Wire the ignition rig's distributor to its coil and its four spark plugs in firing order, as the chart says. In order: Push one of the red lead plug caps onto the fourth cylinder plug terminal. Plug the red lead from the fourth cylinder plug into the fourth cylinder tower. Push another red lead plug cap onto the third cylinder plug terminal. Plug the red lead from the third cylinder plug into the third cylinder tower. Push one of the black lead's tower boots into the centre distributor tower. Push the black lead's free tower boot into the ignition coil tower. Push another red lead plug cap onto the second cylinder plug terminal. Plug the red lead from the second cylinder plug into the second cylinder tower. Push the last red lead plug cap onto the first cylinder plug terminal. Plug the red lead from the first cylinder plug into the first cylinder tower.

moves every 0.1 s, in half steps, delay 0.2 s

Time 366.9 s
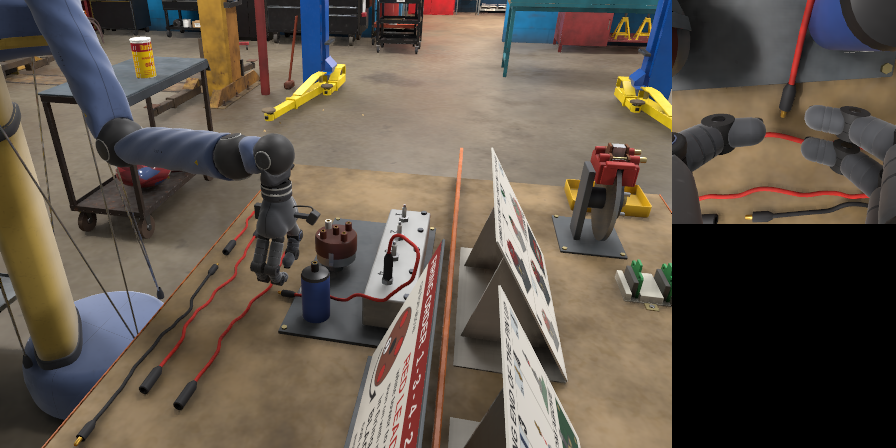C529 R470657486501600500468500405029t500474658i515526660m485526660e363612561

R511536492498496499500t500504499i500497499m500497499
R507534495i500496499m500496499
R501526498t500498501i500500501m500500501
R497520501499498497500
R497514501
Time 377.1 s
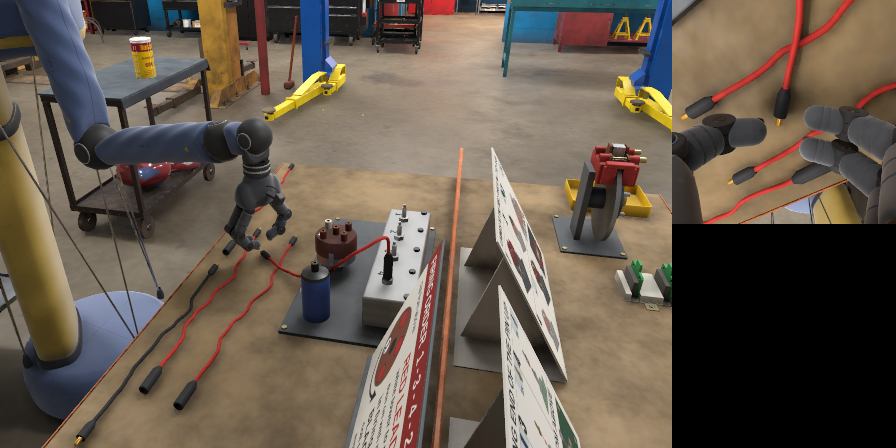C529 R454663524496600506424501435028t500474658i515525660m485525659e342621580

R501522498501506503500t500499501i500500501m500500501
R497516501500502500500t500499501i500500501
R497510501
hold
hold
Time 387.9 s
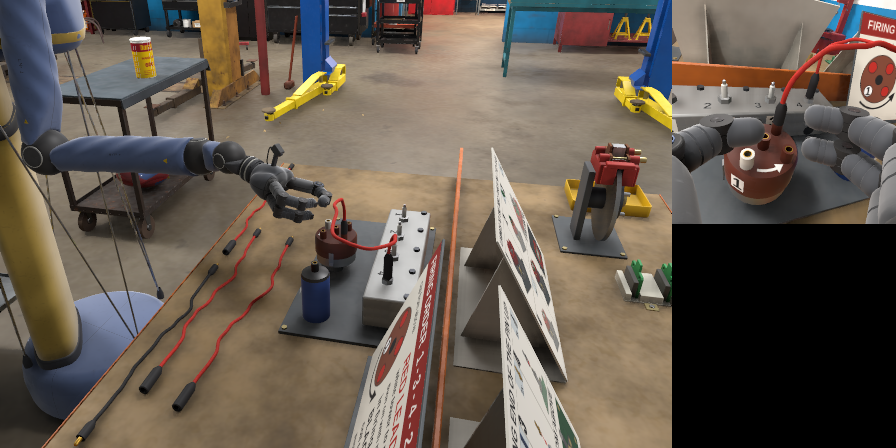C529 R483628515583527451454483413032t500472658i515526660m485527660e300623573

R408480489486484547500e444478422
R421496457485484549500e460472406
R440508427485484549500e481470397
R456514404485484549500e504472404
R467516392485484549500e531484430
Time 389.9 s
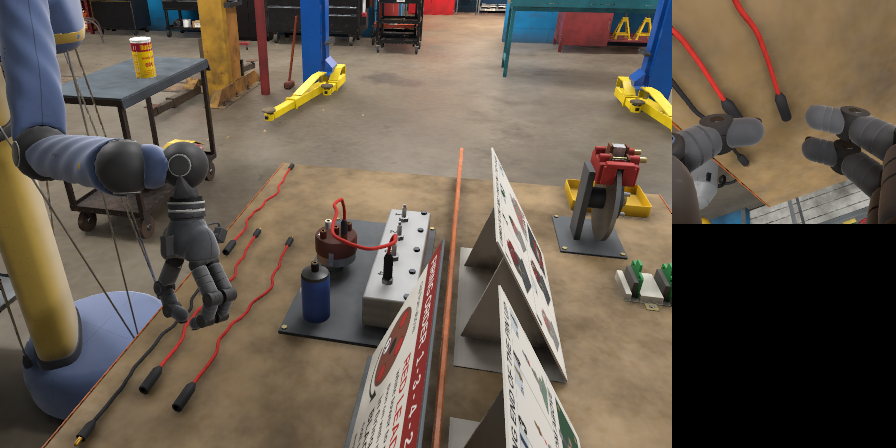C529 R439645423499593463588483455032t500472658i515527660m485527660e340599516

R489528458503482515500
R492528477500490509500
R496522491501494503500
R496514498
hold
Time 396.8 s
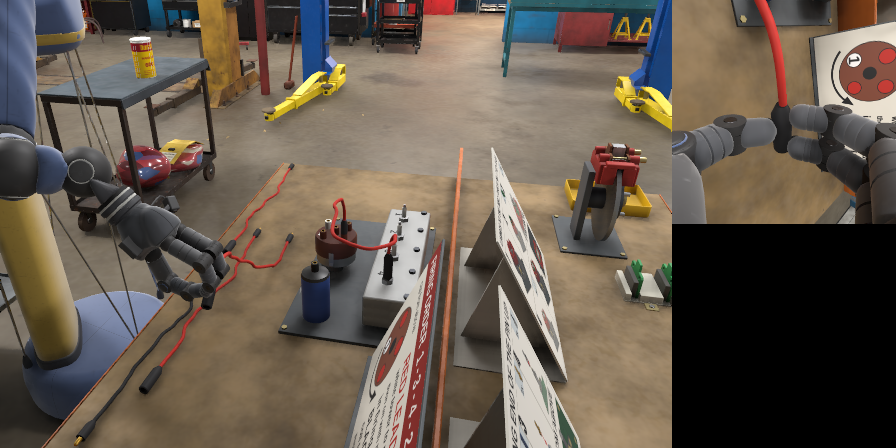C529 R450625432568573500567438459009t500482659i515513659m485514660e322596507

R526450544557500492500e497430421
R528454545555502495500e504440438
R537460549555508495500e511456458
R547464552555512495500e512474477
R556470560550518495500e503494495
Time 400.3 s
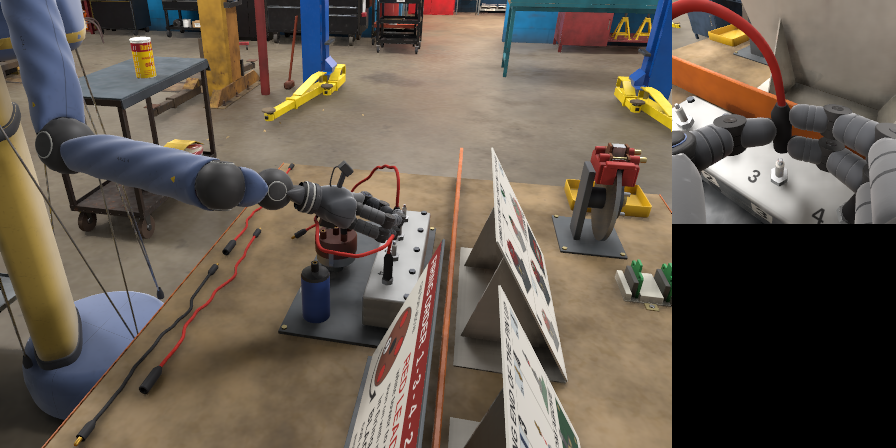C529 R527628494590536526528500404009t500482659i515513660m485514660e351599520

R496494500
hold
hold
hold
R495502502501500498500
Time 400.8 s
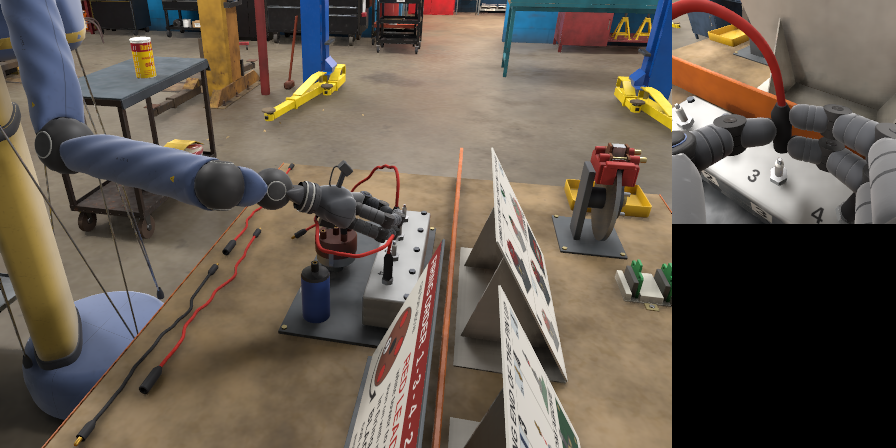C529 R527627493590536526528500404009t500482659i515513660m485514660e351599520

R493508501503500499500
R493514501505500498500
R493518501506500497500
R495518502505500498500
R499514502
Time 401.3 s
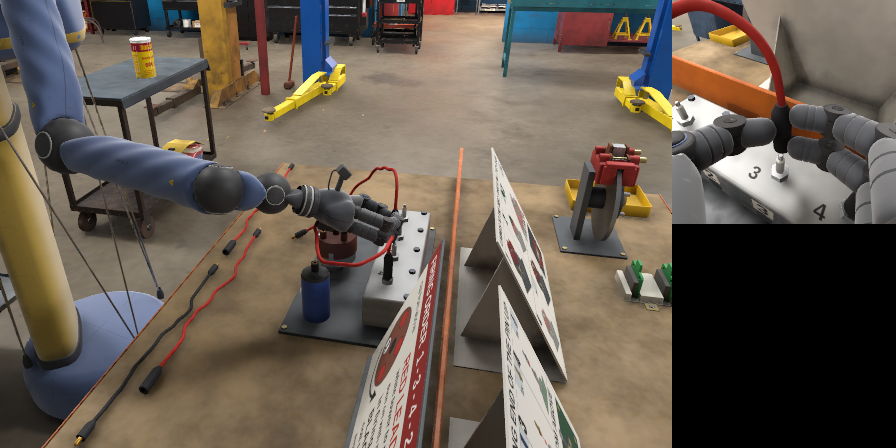C529 R526630493590535527528503404009t500482659i515513660m485514660e351599521

R501514503
R502512505
R500514504t500513491i500494497m500488493
R499516502t500515490i500492496m500487492
R497518501t500516489i500491496m500485492
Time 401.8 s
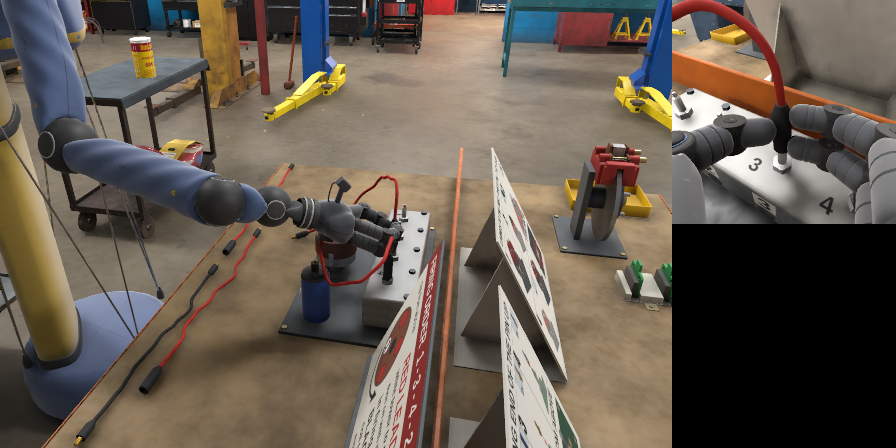C529 R527635493590534528529504404009t500482659i515513660m485514660e353599521

R496524503t500518489i500487493m500484492
R497526501
R497526501
R496526503
R498528504
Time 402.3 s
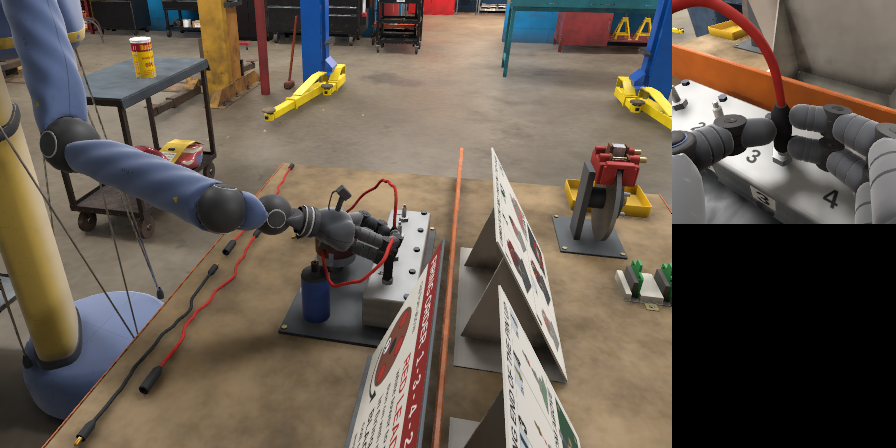C529 R527640493590534528528504404009t500482660i515513660m485514661e354599522

R498526504
R496524503
R496522503
hold
hold
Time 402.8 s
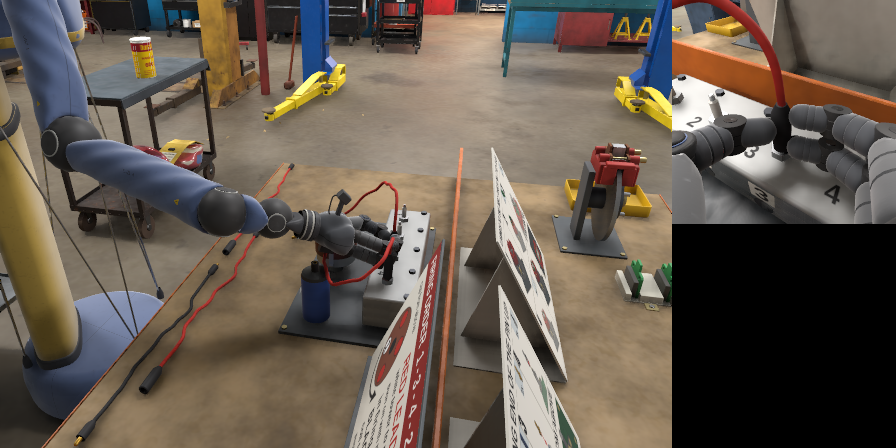C529 R527642493590535527528503404009t500482660i515513660m485514661e354599522

hold
R498510504t500517490i500488494m500485493
R496500503t500508496i500494498m500493497
R496496503t500499500i500501500m500501500
Rt500498500i500502500m500502500
R498492504t500497500i500504500m500504500
R496488503t500496500i500505500m500505500
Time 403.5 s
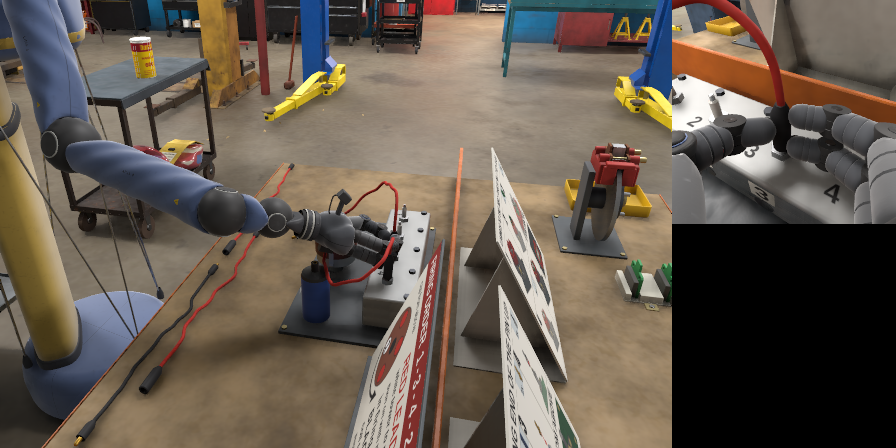C529 R527641493590535527528504404010t500481660i515513660m485514661e353599522

R497488501t500492499i500511499m500511499
R497488501t500494499i500511500m500511499
Rt500497499i500511500m500511499
R499492497i500509501m500509500
Ri500506500m500508500
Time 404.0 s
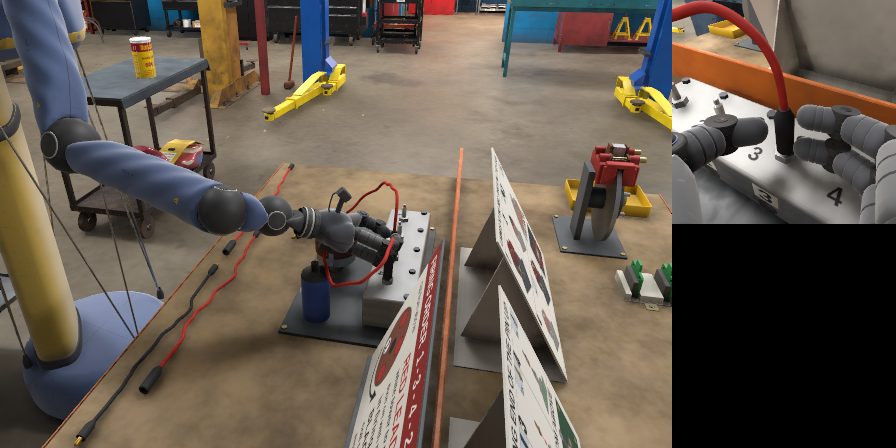C529 R527640494590535528528505404026t500473659i515523660m485522659e353600522

Rm500507501
R498494495
R495490493i500501501
R489484492m500505502
R481474490i500500501
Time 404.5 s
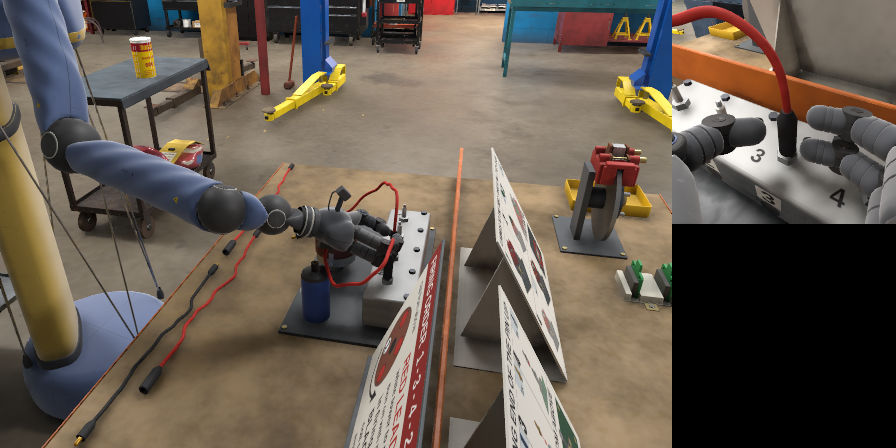C529 R526640494590534528528505404031t500474659i515528660m485526659e352600523

R475462491i500497500
R472444492i500496500m500501501
R473428495m500497500
R477414497m500495500
R478404495t500498500i500501500m500498500
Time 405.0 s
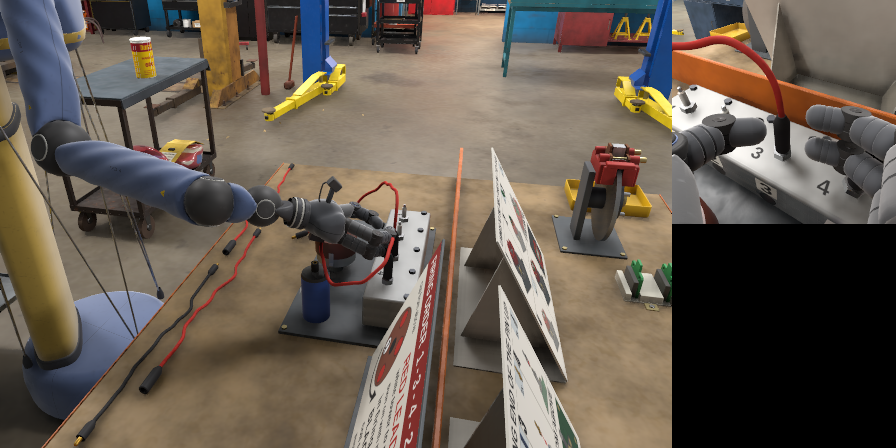C529 R521630491590534527528504404031t500474659i515526660m485530661e346601520

R470408493497502496500m500499500
R457422488493506492500
R432446484489510487500
R408466480483516484500
R392488490477522488500
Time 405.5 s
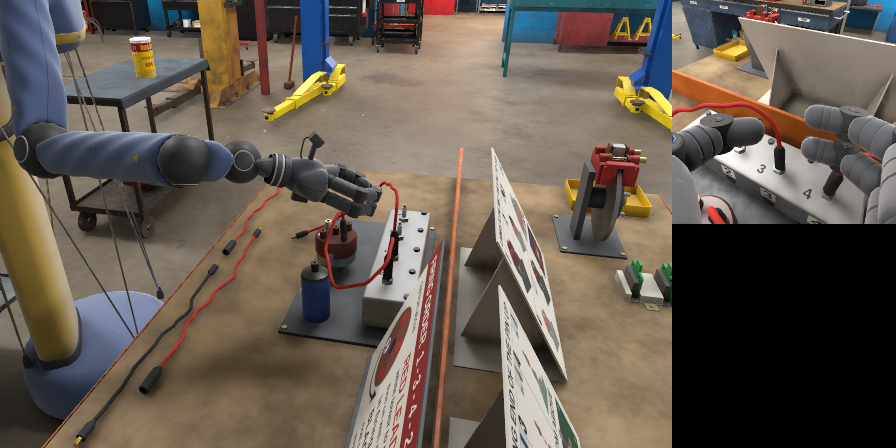C529 R512608489592532523524499403032t500472659i515526661m485526661e335603520

R390506507476528494500
R399522532478532504500
R410532558477534513500
R421538576480534525500
R427542581484534534500
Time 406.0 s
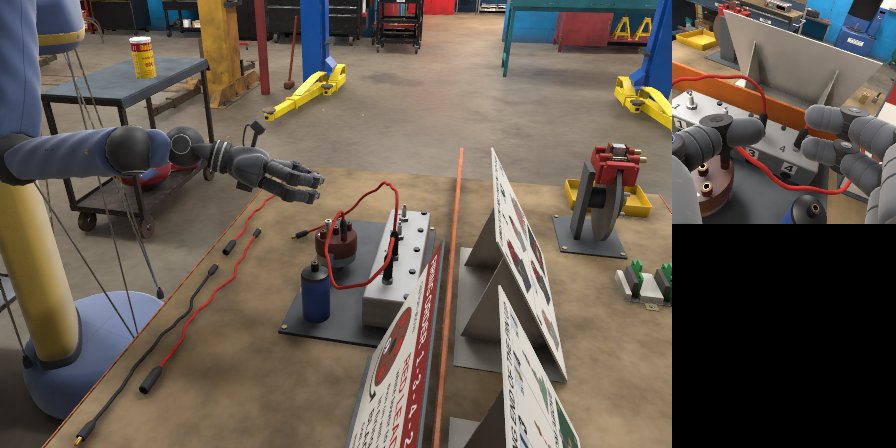C529 R485608491595531494501478402032t500472659i515526661m485526661e305616544

R435538579490530540500
R440536574496528541500e495516572
R455534567500522538500e512510545
R470534564504516539500e521500491
R479530559507512538500e527486428
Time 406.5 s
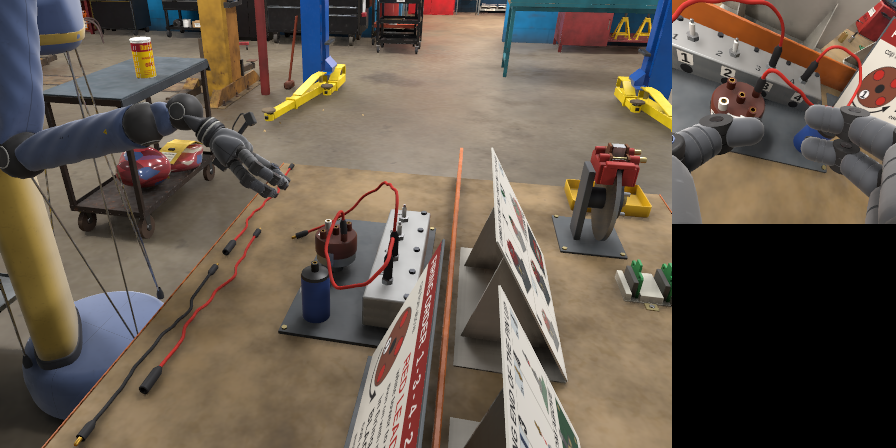C529 R466619510575557466485465407032t500472659i515526661m485526661e298622566

R491540568512508541500e552486424
R508552579519504544500
R518554580525498543500
R523548571526492537500
R525546568526490532500e609516611
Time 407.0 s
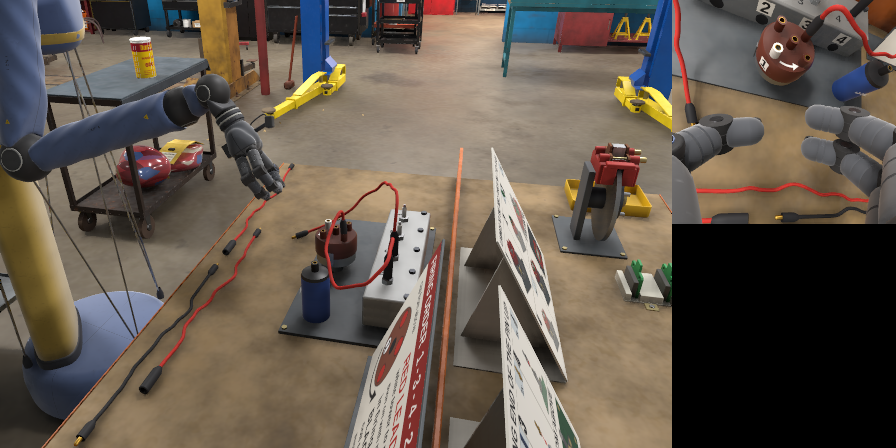C529 R464631528547583470490471405032t500472659i515526661m485526661e313621559

R524550561528488529500e604506599
R522556553530486525500
R517556545525488518500
R510546528513494509500
R501532512504498505500
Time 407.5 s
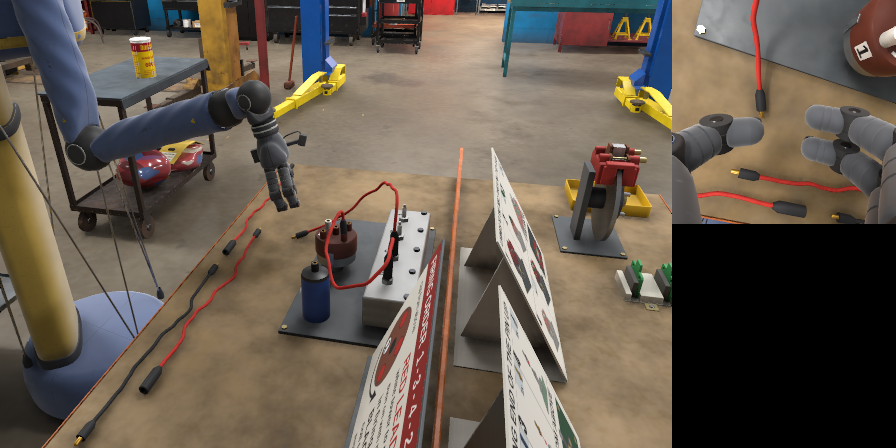C529 R470647544525597498507496400032t500472659i515526661m485526661e337623588

R496518503
R497508501
hold
hold
hold
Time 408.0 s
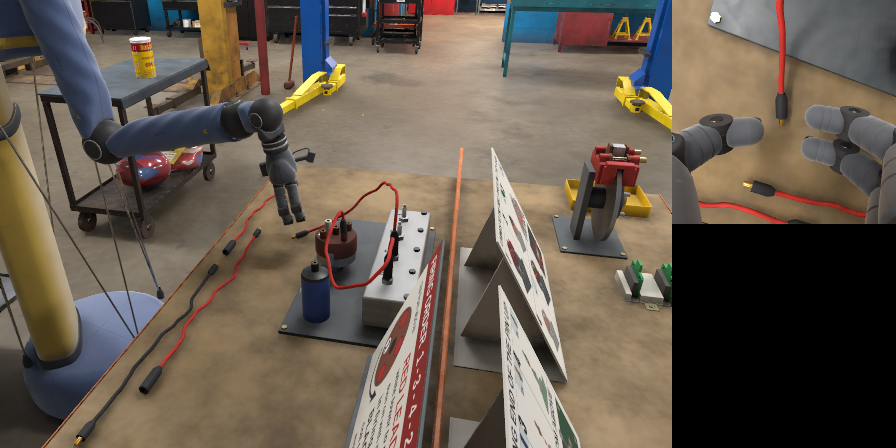C529 R471654547522598502508500400032t500472659i515526661m485526661e339623591

hold
hold
R498498499
hold
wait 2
R502504501501498503500t500502499i500498499m500498499
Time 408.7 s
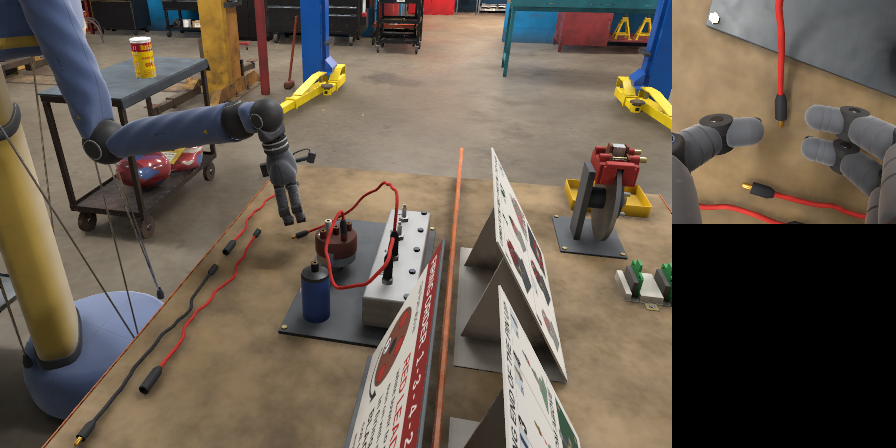C529 R471654547522598501508500400032t500472659i515526661m485526661e339623591

R504514502499494506500t500504499i500497499m500497499
R507526504499492511500t500502499i500499499m500499499
R511536506501492512500t500502499i500498499m500498499
R512536504500492509500t500500501i500500501m500500501
R505532503499494506500i500500501m500500501
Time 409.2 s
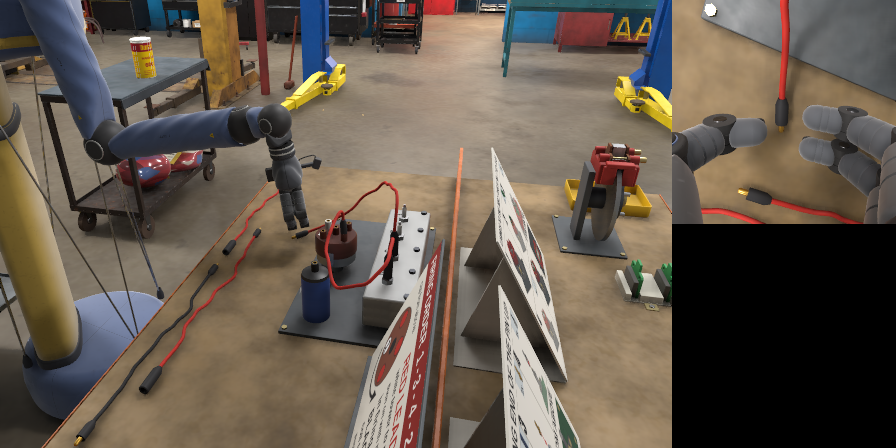C529 R473661547515599502514500401027t500474658i515524659m485524660e342622587

R501528503
R498522504
R497514501500500500500
R499506502
hold
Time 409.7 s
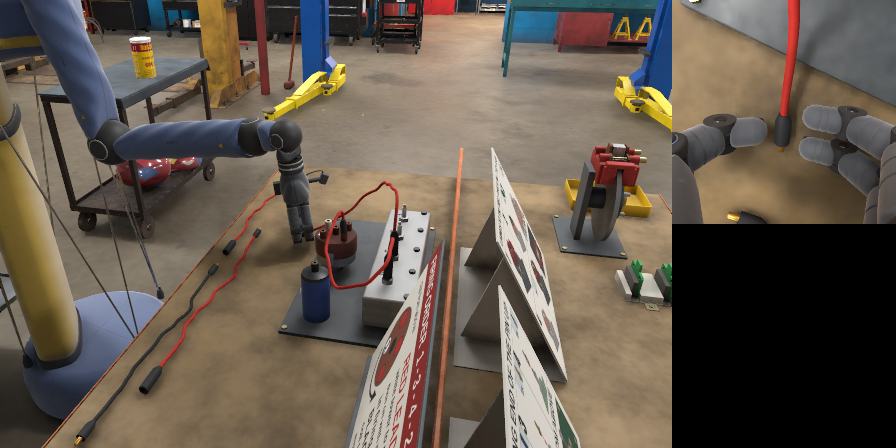C529 R474669548512599502516500401028t500474659i515525660m485524660e344621587

R497498501
hold
hold
Rt500504500i500495500m500495500
Rt500505500
Ri500495500m500494500
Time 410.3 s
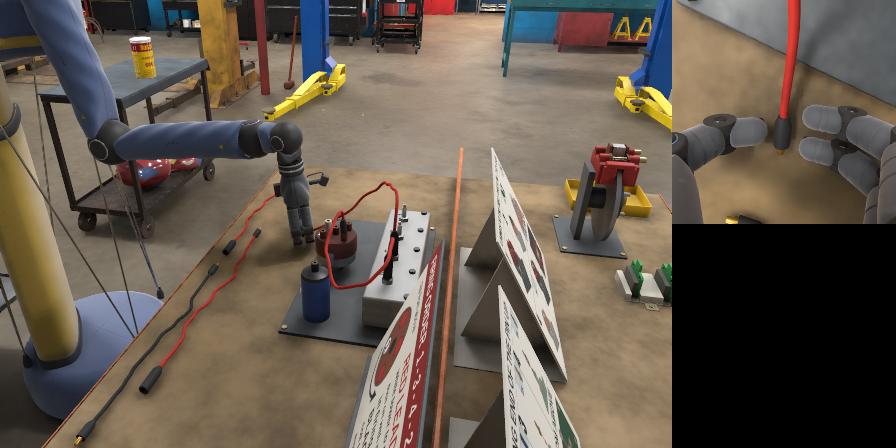C529 R475669548512599502516500401026t500475659i515524660m485524661e344621587

Rt500503500i500495500m500494500
Rt500503500i500495500m500494500
Rt500503500i500495500m500494500
Rt500504500i500495500m500494500
Rt500504500i500495500m500494500
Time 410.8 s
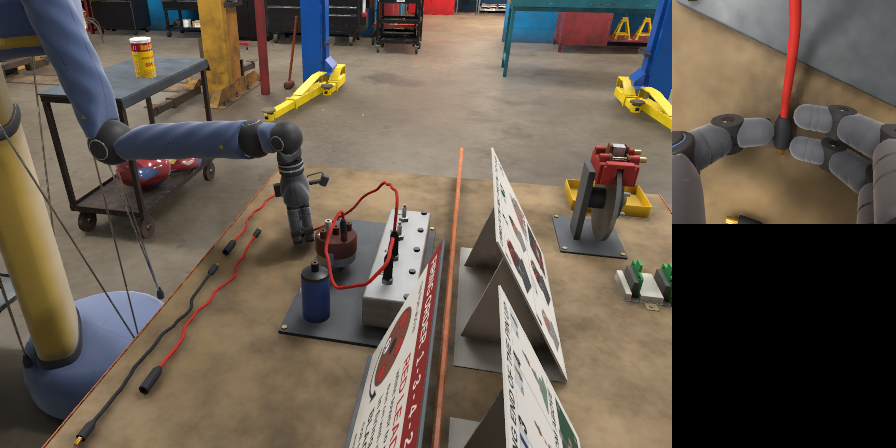C529 R475669548512599502516500401012t500481659i515516660m485515661e344621587

Rt500499499i500494499m500500499
Rt500506496i500494497m500494497
Rt500513492i500490494m500489494
Rt500518490i500487492m500485492
Rt500517490
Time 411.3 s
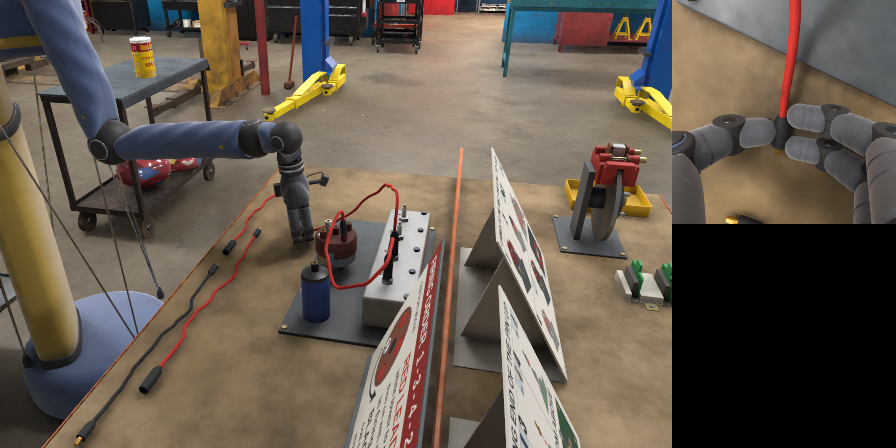C529 R475669548512599502516500401007t500482658i515512660m485511660e344621587

Rt500517490
R497494501m500485492
R497490501
R497480501499502497500
R494468499497502494500
R487454495489504487500
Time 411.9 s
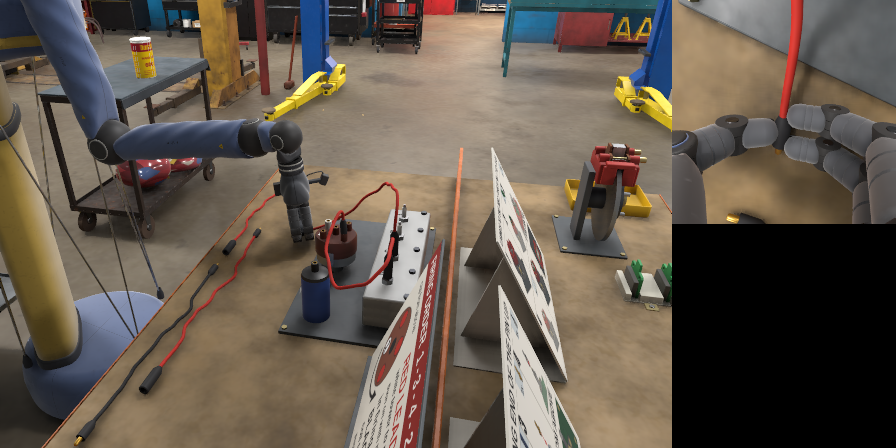C529 R475667548512599502516500401005t500483659i515512660m485511661e344621587

R479444493483506477500
R473434490478508470500
R469430486474510463500
R463430476473510458500e386496416
R456430463472508455500e380488419
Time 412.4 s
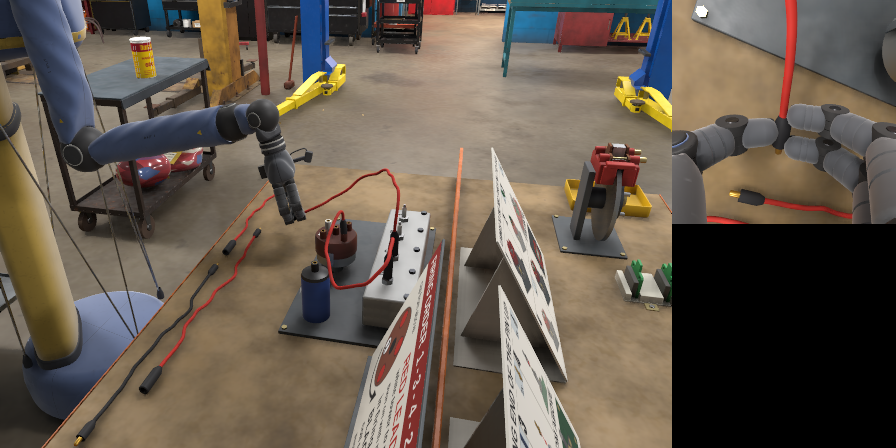C529 R470652545534593484507480402005t500483659i515512660m485511661e323624574

R452432449475506455500e375486449
R450434437481504456500e379494519
R448438431488502459500e381496547
R454446434495500463500e394484511
R461454438501496469500e411478484
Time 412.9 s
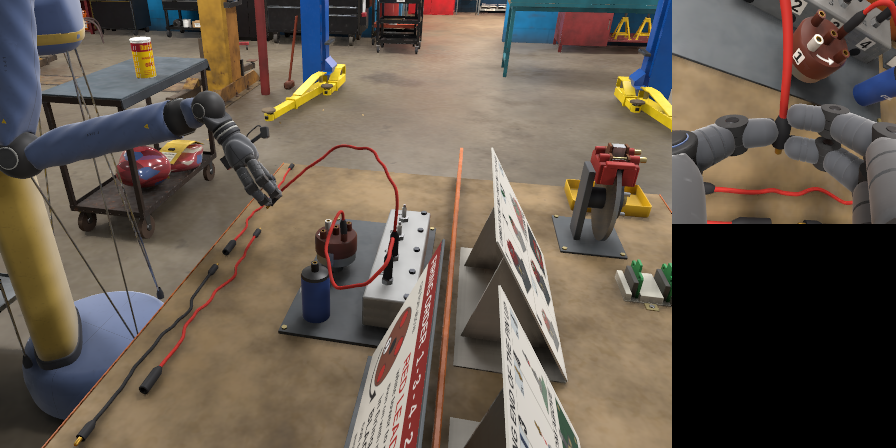C529 R458634530564569466490463408005t500484659i515512660m485511661e290621565

R466460436504492472500e424472459
R476466430508488472500e433462421
R484468428511484474500e449458405
R492474421516478475500e463454396
R506480408521470473500
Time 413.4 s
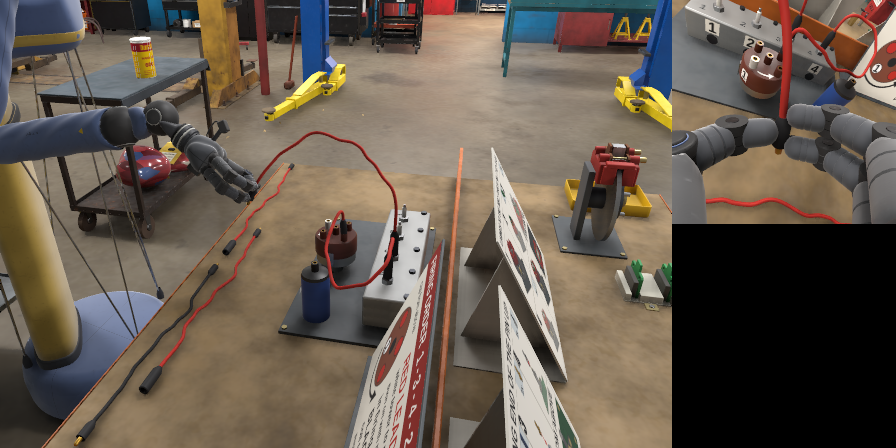C529 R451623512582552474489471405005t500483659i515512660m485511661e271612551

R516484402524462472500
R522488400525458475500
R526492414526460477500
R533494438525462479500
R544500474520468484500
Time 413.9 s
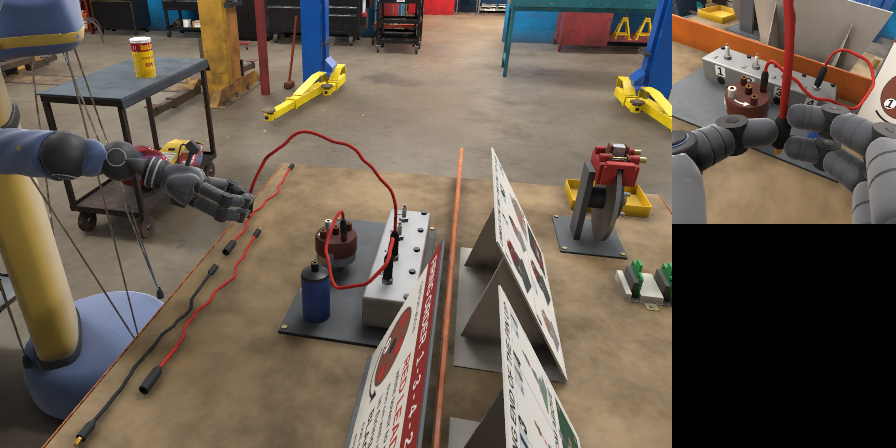C529 R456620489594532513516492402005t500483659i515511660m485511661e274599520

R559508513513480489500
R571516545507488495500
R578520567
R579522572500500500500
R572524561
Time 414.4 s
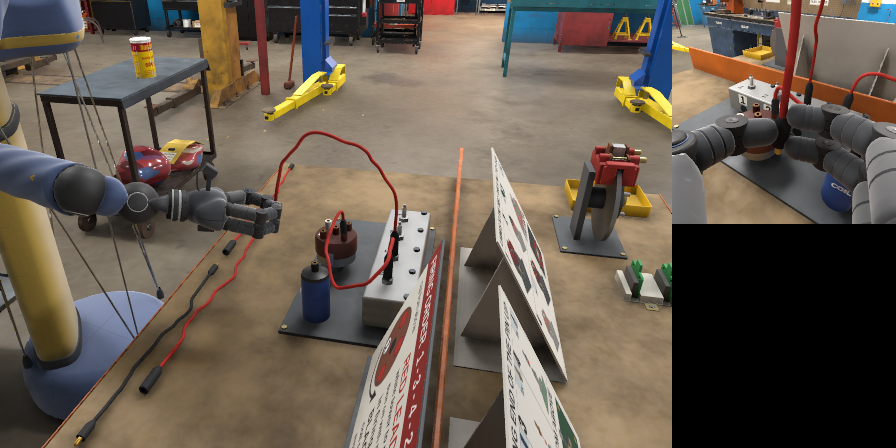C529 R473623494592521533533501406005t500483659i515511660m485511661e293599513

R558524545
R543520530
R529516518
R516510509
R509502505
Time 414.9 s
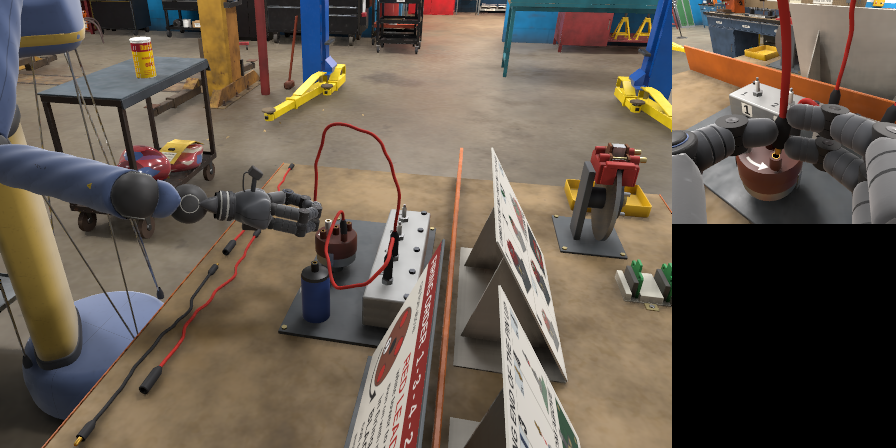C529 R488630505592521532533500406005t500483659i515511660m485511661e306604518

hold
hold
hold
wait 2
R496500503498500499500
R494504503494500499500
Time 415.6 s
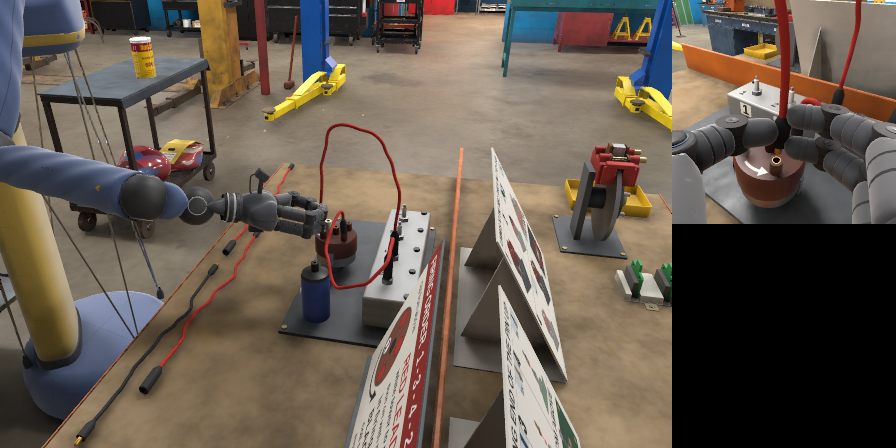C529 R490631506592521532533500406005t500483659i515511660m485511661e307604519

R494506503492500498500
R495506504493500496500
R500506504495500497500
R503506504
R504506505
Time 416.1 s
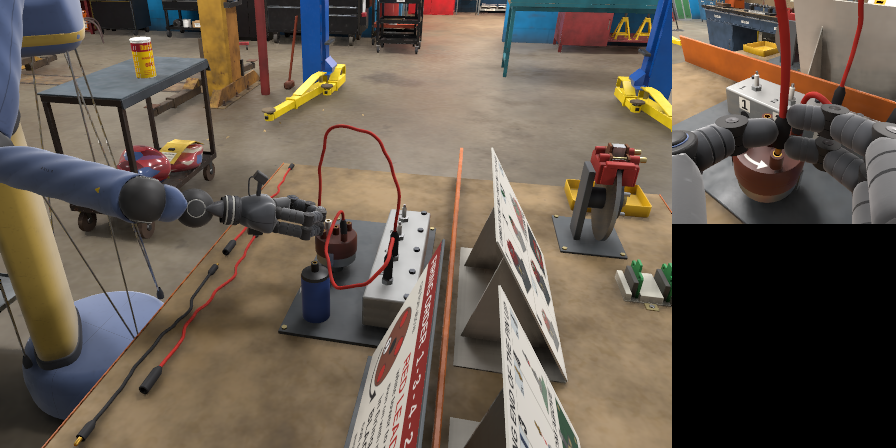C529 R489633506593521531533494406005t500483659i515511660m485511661e306604519

R504506505
R505504503
R501504503
R496502500
R496502500
